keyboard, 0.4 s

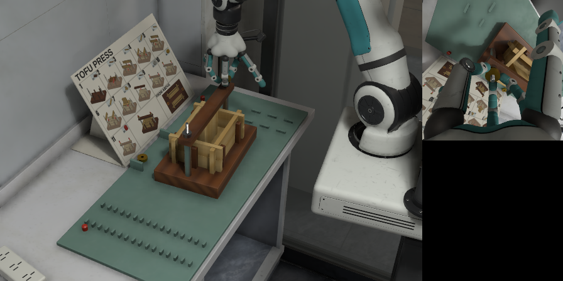R 44 985 1570, 0 100 0, -65 0 -76, 25, tips 0 -20 146, 103 -34 137, 12 16 146, -11 16 146, -103 -34 137. Base. Camera 1960, 0 61 79, 100 0 0

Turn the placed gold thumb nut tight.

> f1 e44 x15 index -7 2 3 little 7 2 3
